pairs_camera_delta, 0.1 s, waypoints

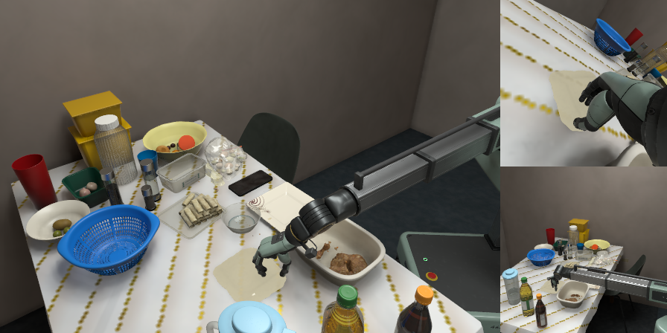R 64 294 1056, 5 83 56, -98 -7 18, 36, tips 15 21 124, 23 72 125, 6 72 125, -10 40 66. Camera 1614, -5 -83 -56

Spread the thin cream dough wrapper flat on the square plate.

position x=+0 y=+14 z=+9 rotation rx=+0.0 ry=+0.1 rz=+0.0 grip=+1 thumb thumb_x=+0 thumb_y=+0 thumb_z=+0 index index_x=+0 index_y=+0 index_z=+0 middle middle_x=+0 middle_y=+0 middle_z=+0 ring ring_x=+0 ring_y=+0 ring_z=-1
